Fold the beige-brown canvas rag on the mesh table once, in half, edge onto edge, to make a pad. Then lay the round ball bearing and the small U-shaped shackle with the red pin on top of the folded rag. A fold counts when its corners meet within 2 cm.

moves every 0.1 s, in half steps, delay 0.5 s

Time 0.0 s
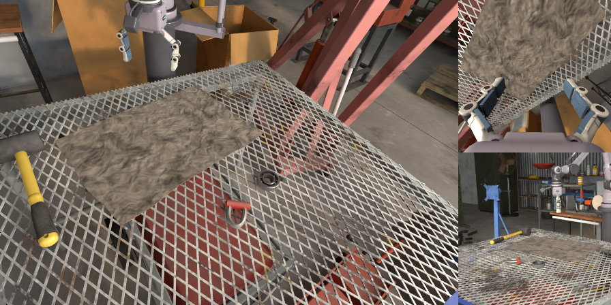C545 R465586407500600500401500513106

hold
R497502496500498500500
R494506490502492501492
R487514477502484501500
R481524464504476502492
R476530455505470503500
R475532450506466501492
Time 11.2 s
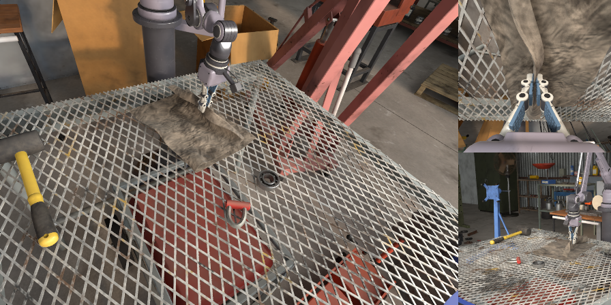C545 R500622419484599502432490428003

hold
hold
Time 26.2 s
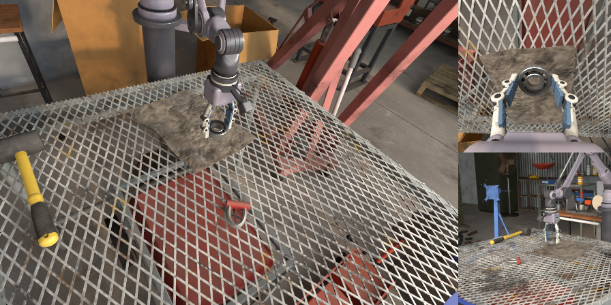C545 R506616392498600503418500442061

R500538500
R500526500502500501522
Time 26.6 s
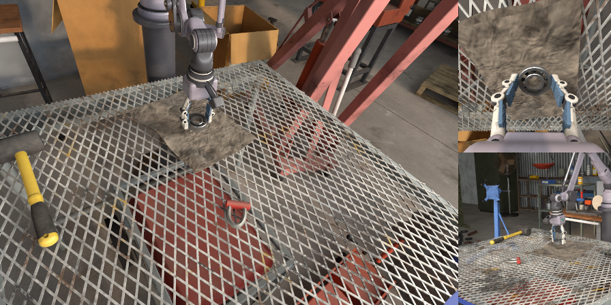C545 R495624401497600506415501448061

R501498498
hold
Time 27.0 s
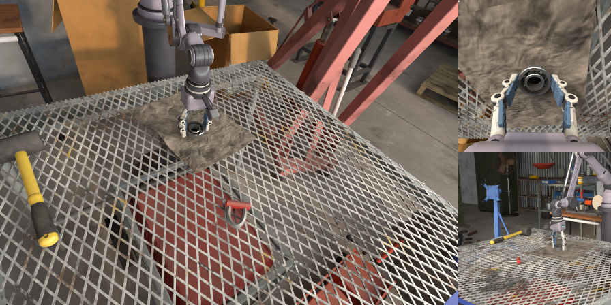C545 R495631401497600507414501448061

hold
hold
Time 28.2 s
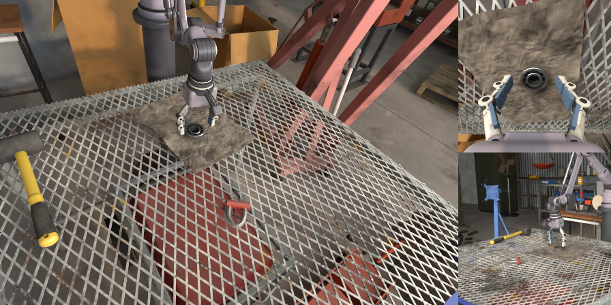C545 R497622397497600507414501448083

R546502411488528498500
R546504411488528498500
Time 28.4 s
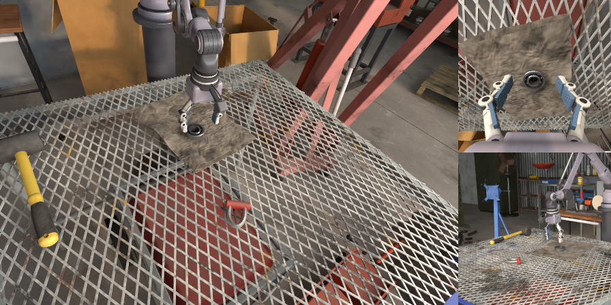C545 R501616390497600505412500452083

R543506412488528496500
R543506412488528496500
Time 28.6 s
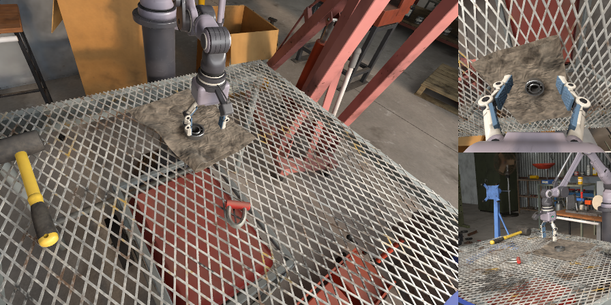C545 R506614381498600502408499461083

R545504413488528498500
R541504420488526498500
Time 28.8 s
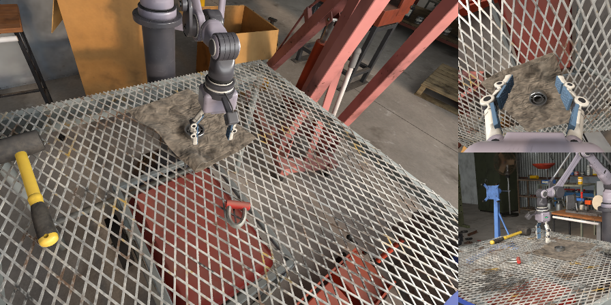C545 R511614371499600498404498471080

R535504430490522497500
R525504450492516498500
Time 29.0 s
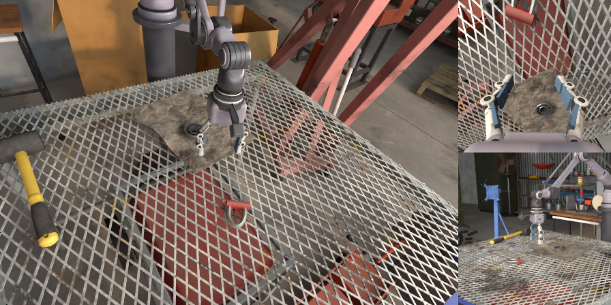C545 R516614361499600494402498481080

R517504468494508499500
R508502486
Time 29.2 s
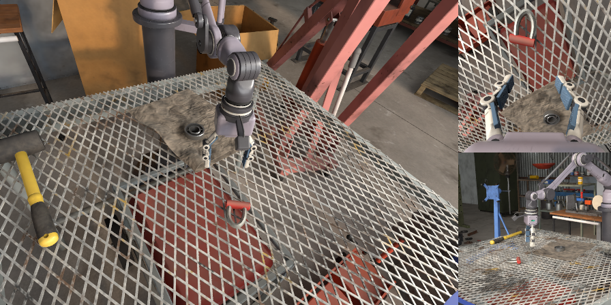C545 R521614352499600490400498492080

R500500496
hold
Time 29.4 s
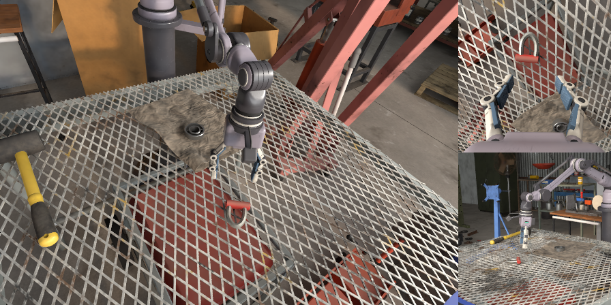C545 R525615344499599487400499501080

hold
R500510500498502499500
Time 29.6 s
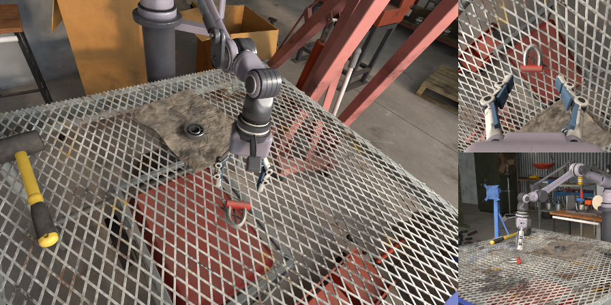C545 R527615340499599485400499504080

R503524499498502499503
R505542498496500500500
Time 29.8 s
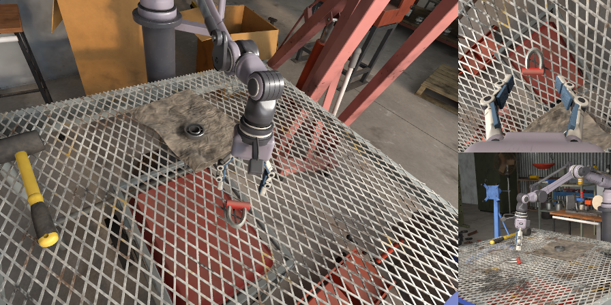C545 R527615340499599485400500504080

R505554498493500501500
R503552499
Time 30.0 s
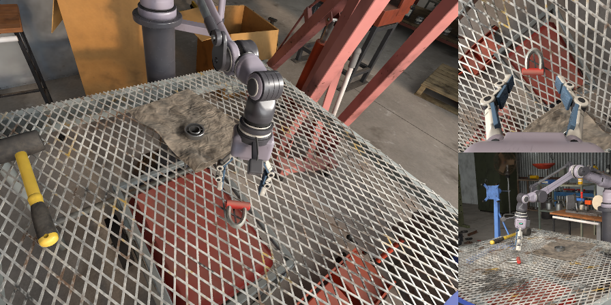C545 R527615340499599485400500504080

R501544498498500499500
R501534498
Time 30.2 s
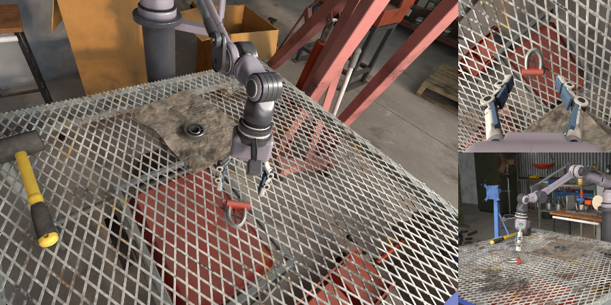C545 R527618340499599484400500505081

R501524498
R501512498
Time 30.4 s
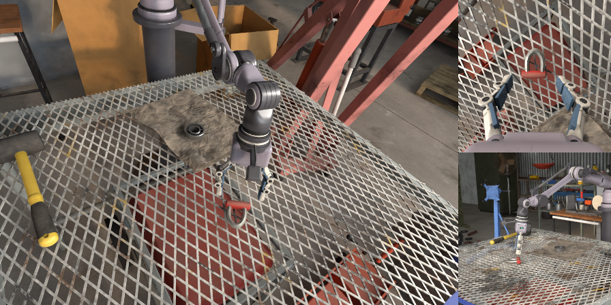C545 R528624340499598481400500505083

hold
hold
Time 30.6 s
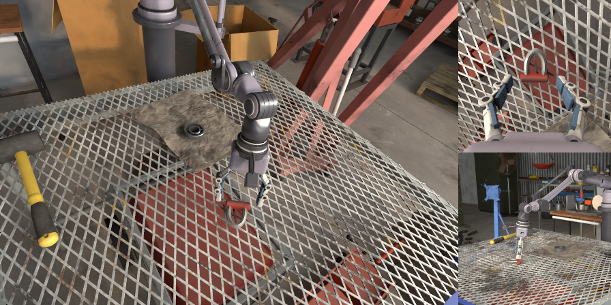C545 R528629339499598480400500505083

R500500500500500500462
hold
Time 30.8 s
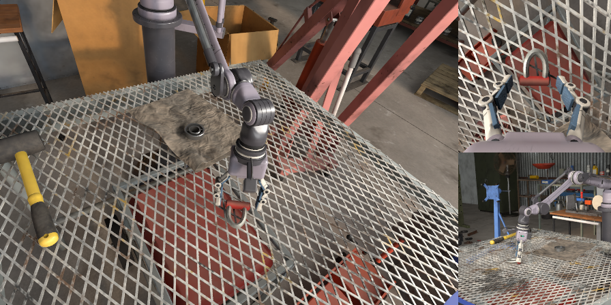C545 R528631339499598480400500505083

hold
hold
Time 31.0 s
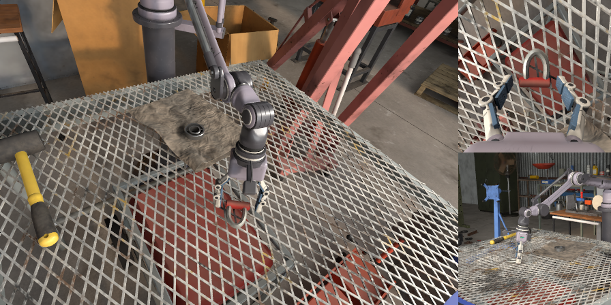C545 R528632339499598480400500505083

hold
hold
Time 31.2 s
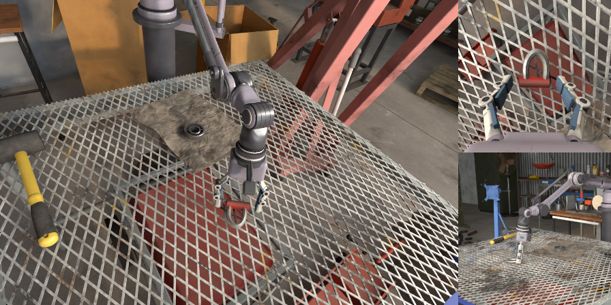C545 R528632339499598480400500505075

R500500500500500500494
hold
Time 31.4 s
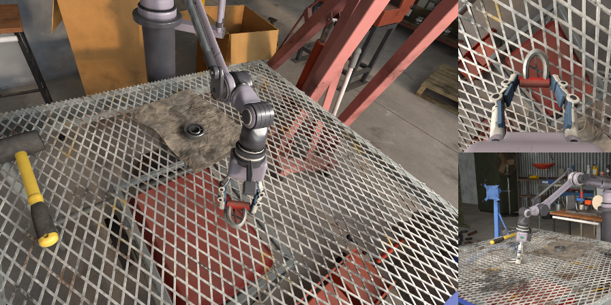C545 R528632339499598480400500505050

hold
hold
hold
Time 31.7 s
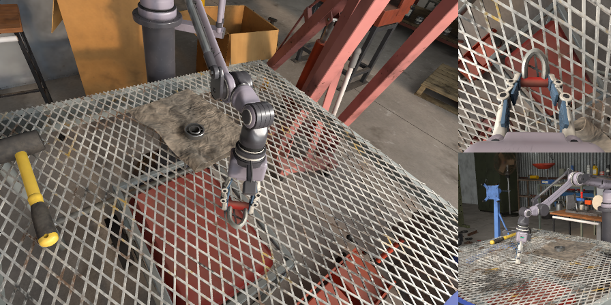C545 R528632339499598480400500505050

R499486502500500500490
R500470504
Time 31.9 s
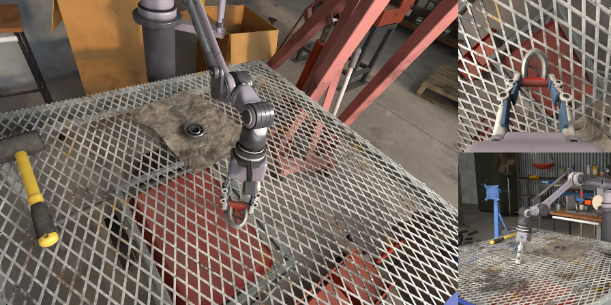C545 R528632339499598480400500505050

R501446512
R498426524
R494432553499502502500
R492450582
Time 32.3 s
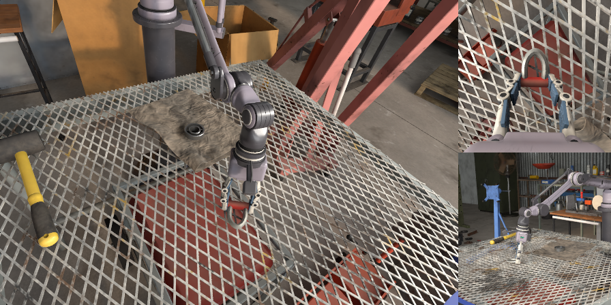C545 R528632339499598480400500505049

R490474597500504500500
R488492602500506500500
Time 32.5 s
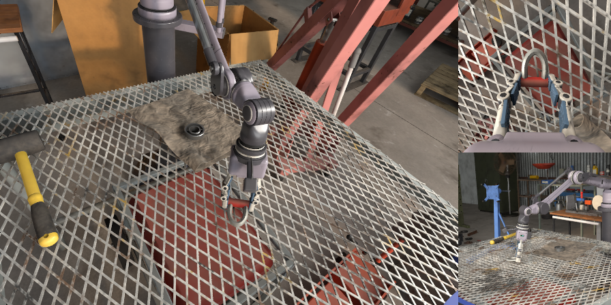C545 R528627340499598480400500505049

R488498605502504501500
R487500607502504501500
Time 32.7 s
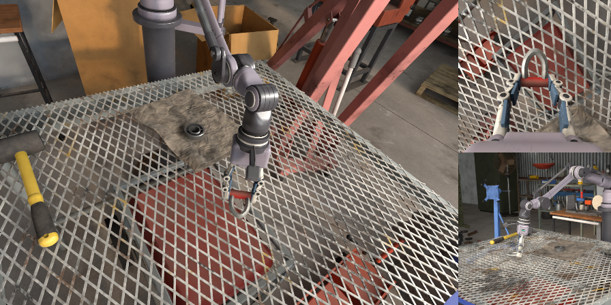C545 R527619343499598480400500506049

R487500607502506501500
R487500604502506501500
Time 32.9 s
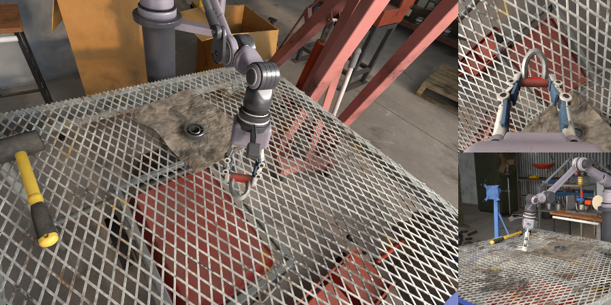C545 R526615353499598480400500507049

R487502604502504501500
R489508603502504501500
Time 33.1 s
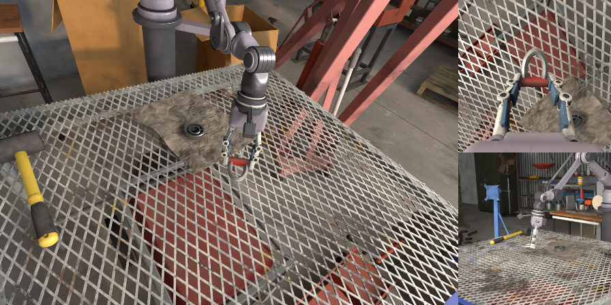C545 R524614368498598479400500509049

R491530588500504500500
R492552566
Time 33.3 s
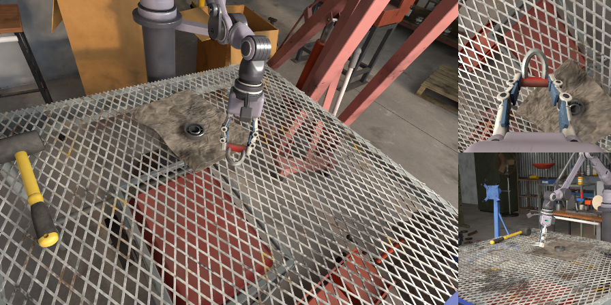C545 R523614380498598479401500511049

R495560534503502499500
R499554511
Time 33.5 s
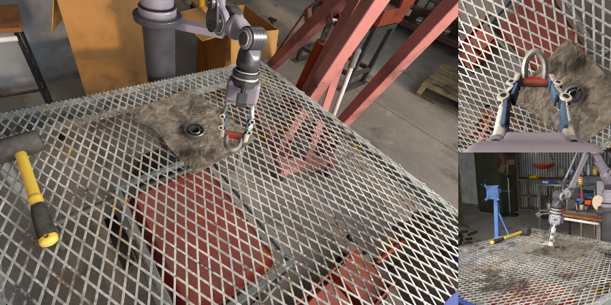C545 R522614388497598480401500512049

R500542500
R501528498500500500524
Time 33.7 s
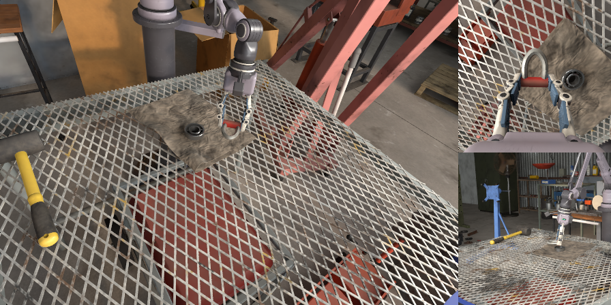C545 R520616399497598480401500514049

R500514500
hold
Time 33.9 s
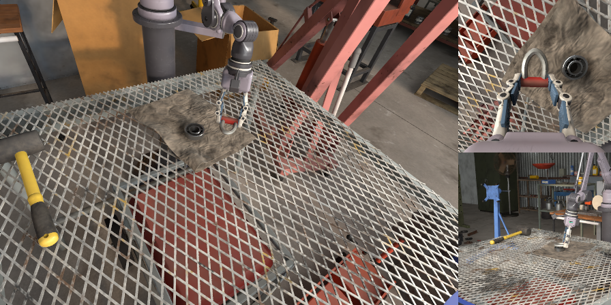C545 R519624406497598480401500515049

hold
hold
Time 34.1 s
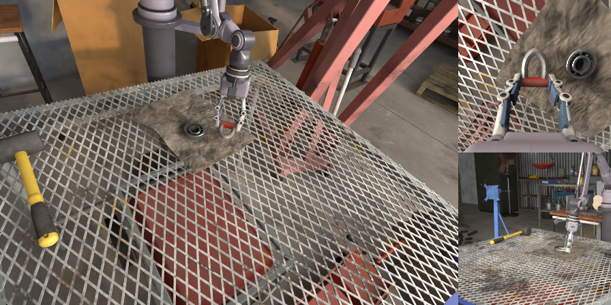C545 R519628406497598480401500515049

hold
R500486500
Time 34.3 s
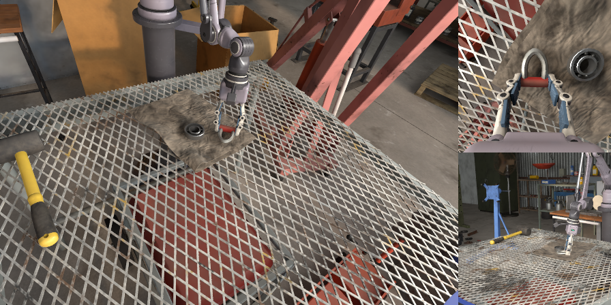C545 R519631406497598480401500515059

R502470501
R501446503
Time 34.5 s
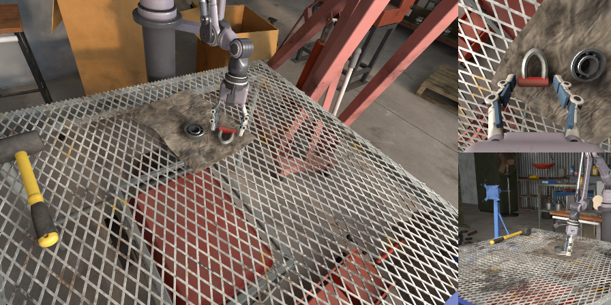C545 R519631406497598480401500515073

R501422503500500500516
R501406503
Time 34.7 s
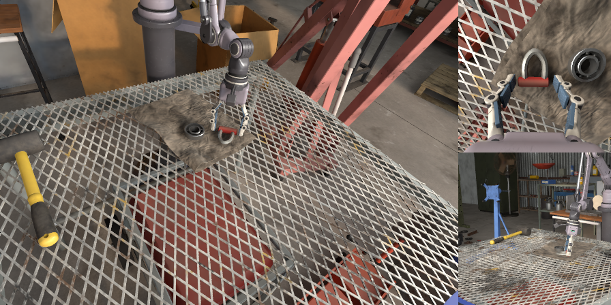C545 R519631406497598480401500515073

R501400503500500500528
R501402503
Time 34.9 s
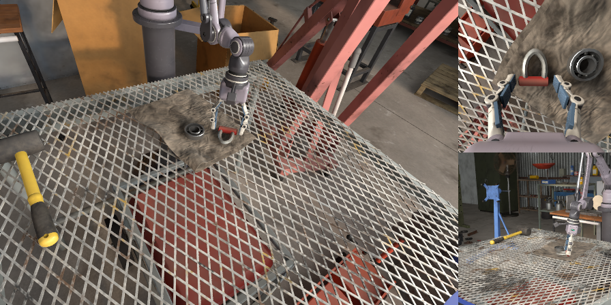C545 R519627406497598480401500515073

R500412500500500500506
R500436500
